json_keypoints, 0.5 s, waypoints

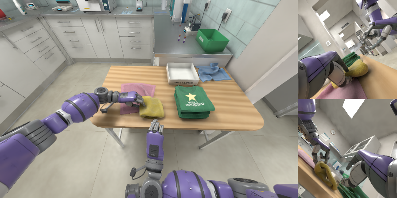R 348 -35 873, 87 -25 -43, 46 9 88, 17, tips 15 24 125, 16 70 125, 6 43 75, -10 40 66. L 486 39 834, 0 -67 -75, 0 75 -67, 4, tips 15 -33 123, 16 -61 125, 7 -44 69, -10 -42 62. Base. Head 0 52. Camera 161 0 1309, 62 0 -78, 0 -100 0
{"right": {"points": [244.3, -4.3, 924.8, 339.5, -36.6, 856.6, 356.9, -33.3, 889.6], "thumb": [15.5, 24.3, 124.8], "index": [15.5, 70.2, 125.5], "middle": [6.3, 43.2, 74.6], "ring": [-9.8, 40.1, 66.3]}, "left": {"points": [486.3, 119.5, 923.5, 485.8, 48.4, 826.0, 485.8, 30.5, 842.0], "thumb": [14.9, -33.1, 123.5], "index": [15.7, -60.6, 124.8], "middle": [6.7, -43.6, 69.0], "ring": [-9.8, -42.1, 62.1]}, "base": [0.0, 0.0, 0.000], "head": [-0.002, 0.902]}

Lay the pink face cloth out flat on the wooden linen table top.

{"right": {"points": [244.3, -4.4, 924.8, 339.5, -36.6, 856.7, 356.8, -33.3, 889.5], "thumb": [15.3, 24.0, 124.8], "index": [15.5, 69.9, 125.5], "middle": [5.7, 43.1, 74.3], "ring": [-9.8, 40.1, 65.9]}, "left": {"points": [486.4, 117.7, 927.0, 485.9, 51.1, 825.5, 485.9, 24.3, 849.6], "thumb": [15.1, -25.7, 123.9], "index": [14.4, -69.4, 125.6], "middle": [6.2, -43.5, 73.3], "ring": [-9.8, -40.0, 66.0]}, "base": [0.2, 0.0, 0.000]}
